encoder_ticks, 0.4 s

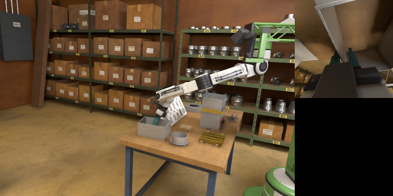R joints -29 75 111 64 -72 -46 147, 949 -86 60, 36 -9 -93, 24 97 0, 30. Torso joints 468. Base. Camera 836 1439 604, 12 -97 -22, -99 -13 4
1723,2904,3306,2778,1230,1524,3718,30,468,0,0,2048

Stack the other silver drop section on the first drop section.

1723,2904,3306,2777,1229,1524,3720,0,468,0,0,2048
